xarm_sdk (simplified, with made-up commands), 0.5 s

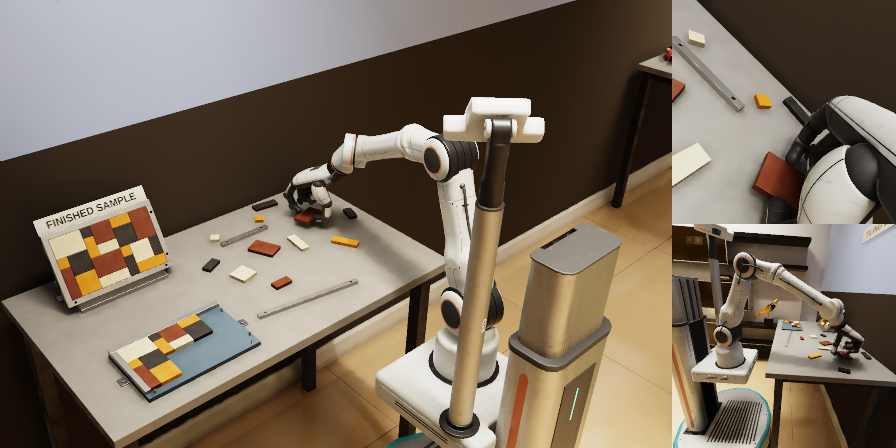R 703 -36 868, 5 1 -100, 97 24 5, 27, tips 23 33 155, 23 99 156, 9 63 90, -14 60 80, -31 60 72. Base. Camera -754 1153 1982, 64 -57 -52, -66 -75 2
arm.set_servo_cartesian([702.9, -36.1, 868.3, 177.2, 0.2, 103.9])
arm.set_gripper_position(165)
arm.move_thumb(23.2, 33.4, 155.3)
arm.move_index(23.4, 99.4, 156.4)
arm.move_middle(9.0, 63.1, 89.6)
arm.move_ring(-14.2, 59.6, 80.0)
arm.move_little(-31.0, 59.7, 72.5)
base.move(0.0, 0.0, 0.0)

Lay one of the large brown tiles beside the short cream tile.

arm.set_servo_cartesian([654.4, 58.2, 897.8, 175.7, 0.5, 101.7])
arm.set_gripper_position(72)
arm.move_thumb(23.8, 43.0, 152.4)
arm.move_index(25.4, 89.5, 153.2)
arm.move_middle(9.0, 64.1, 88.6)
arm.move_ring(-14.2, 61.6, 79.0)
arm.move_little(-30.5, 59.8, 72.1)
